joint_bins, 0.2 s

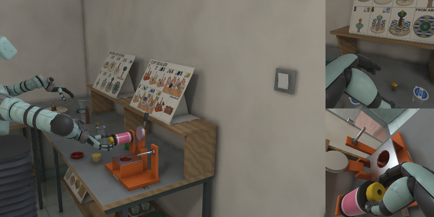R joints 63 71 -85 126 40 -117 -82, 522 -320 152, 100 0 0, 0 -80 -61, 34, tips 13 16 104, 18 63 106, 4 63 105. L joints 26 71 -7 136 67 -89 137, 490 264 252, 46 -54 -70, -76 -64 0, 76, tips 13 5 104, 18 -83 106, 3 -84 105. Torso joints 227. Base. Camera -49 -1712 731, 51 82 -27, 85 -53 0

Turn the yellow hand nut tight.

128 128 128 128 128 128 128 58 128 129 128 128 128 128 128 130 128 128 128 128 128 128 128 128 242 128 128 128 128 128 128 128 128 128 128 128 128 128
